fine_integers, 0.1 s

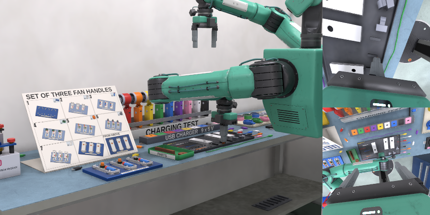R 535 35 1236, 0 0 -100, 0 -100 0, 110. L 448 -1 826, 0 0 -100, -100 0 0, 0. Base. Camera -766 1496 1255, 73 -67 -15, -68 -73 0
53540,3474,123580,31403,-5,-33,11000,44817,-94,82567,-22238,22165,30,0,0,0,0

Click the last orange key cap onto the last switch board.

53595,3453,123552,31397,-6,-19,11000,45002,32,82443,-22238,22161,32,0,6,5,0
